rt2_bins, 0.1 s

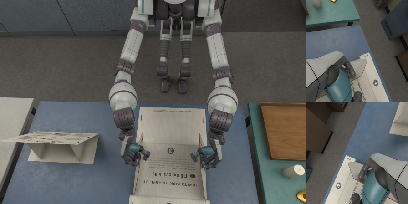R 1104 -92 986, 42 74 -53, 29 -66 -69, 29, tips 24 24 133, 25 92 135, 9 55 93. L 1087 171 988, 49 -69 -52, -20 -68 71, 28, tips 24 -24 133, 25 -92 135, 8 -54 93. Base. Camera 1316 55 1999, -47 -12 -87, -12 99 -7

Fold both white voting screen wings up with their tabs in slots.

0 128 112 128 116 129 128 193 128 128 128 128 128 128 128 128 128 127 145 127 141 129 129 195 128 128 128 128 128 128 128 128 128 128 128 128
